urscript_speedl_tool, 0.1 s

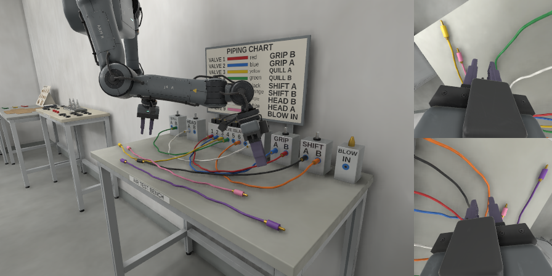R 155 262 688, 26 94 -22, -27 -15 -95, 26. L -292 265 1122, -21 97 12, 96 18 20, 27. Base. Camera 344, -1 26 96, 100 3 0

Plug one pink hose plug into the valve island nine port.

speedl(in_tool([-0.103, 0.141, 0.001, -0.02, -0.20, 1.00]), a=5) # right
rq_move(183) # right
speedl(in_tool([-0.012, -0.122, 0.038, 0.32, -0.05, -0.77]), a=5) # left
rq_move(183) # left
set_base([0.000, 0.000, 0.00])
